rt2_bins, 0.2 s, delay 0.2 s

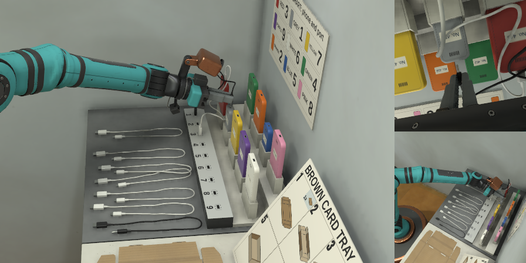R 945 3 162, 79 -54 -28, 57 82 0, 8. Base. Camera -72 -940 976, 57 60 -56, 74 -67 3

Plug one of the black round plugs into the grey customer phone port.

0 128 128 124 128 128 128 255 128 128 128
